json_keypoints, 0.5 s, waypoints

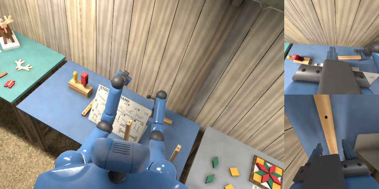R 722 -252 60, 2 5 -100, -95 32 0, 66. L 724 5 433, 80 -20 -56, -40 -88 -26, 0. Base. Camera -328 28 1544, 63 -9 -77, 4 -99 15
{"right": {"points": [719.0, -258.2, 179.8, 762.2, -265.7, 60.1, 680.8, -238.4, 59.8]}, "left": {"points": [628.3, 29.2, 501.1, 720.4, -3.8, 430.9, 728.5, 13.8, 436.0]}, "base": [0.0, 0.0, 0.000]}

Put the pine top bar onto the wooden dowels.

{"right": {"points": [722.0, -258.5, 134.7, 764.2, -265.9, 14.7, 682.8, -238.6, 15.0]}, "left": {"points": [628.5, 29.1, 501.1, 720.5, -4.0, 430.8, 728.7, 13.8, 436.0]}, "base": [0.2, 0.0, 0.000]}
